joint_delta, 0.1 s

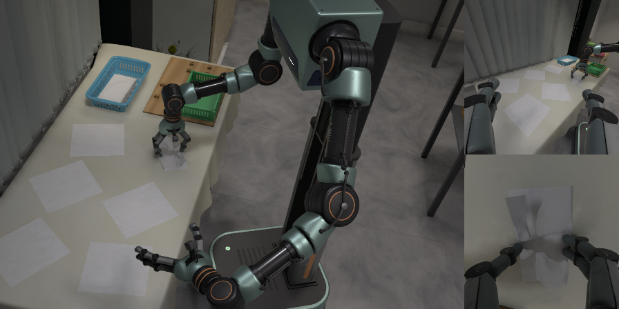R joints -2 -4 79 -5 -77 -2, 387 -206 767, 0 0 -100, 100 6 0, 62, tips 0 -39 145, 12 40 146, -12 41 146. L joints 8 43 56 121 -86 -16, 490 382 1027, 38 -89 -23, -92 -40 1, 126, tips 0 75 145, 12 -74 147, -12 -74 147. Torso joints 873. Base. Camera 627 1152 2064, -24 -69 -68, -97 23 11

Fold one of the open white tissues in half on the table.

R500500501500498500504t500499500i500503500m500502500 L501500500499500500500 B500500500
